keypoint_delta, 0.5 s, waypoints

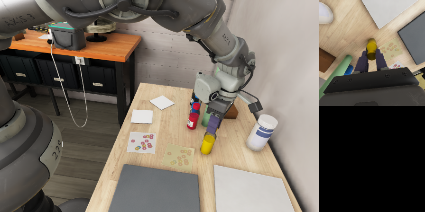R 207 383 431, 0 100 0, -60 0 -80, 25. Camera 1370, 5 59 81, 100 -8 0

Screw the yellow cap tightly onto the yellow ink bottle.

R501512500489500474509500525
